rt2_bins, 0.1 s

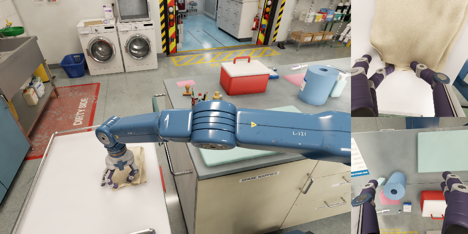R 546 -226 422, 0 0 -100, 0 100 0, 126, tips 0 -75 146, 12 74 147, -12 74 147. L 358 778 54, 1 0 -100, 11 -99 0, 53, tips 0 10 146, 12 -82 143, -12 -39 146. Camera -136 678 676, 79 -15 -59, -21 -98 -3

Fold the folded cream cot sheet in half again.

0 128 128 128 128 128 128 0 128 128 128 128 128 128 128 128 128 128 128 128 128 128 128 125 128 133 128 128 128 128 128 128 128
